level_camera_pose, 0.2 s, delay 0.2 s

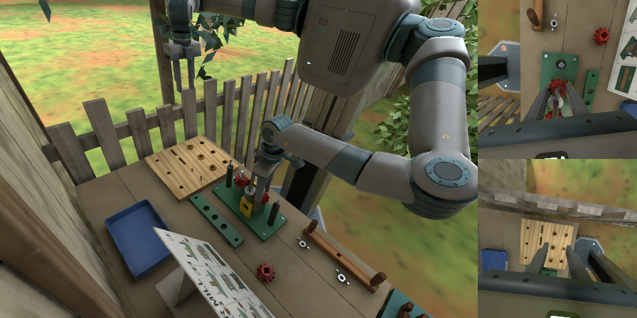R -183 388 862, 0 100 0, 73 0 68, 45. L 130 577 489, 0 100 0, -54 0 -84, 45. Base. Camera 683, 6 66 75, 100 -9 0
R454597466500600500573500568045 L533644372500600500446500416045 B500500500

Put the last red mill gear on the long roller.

L532637372500600500446500416055
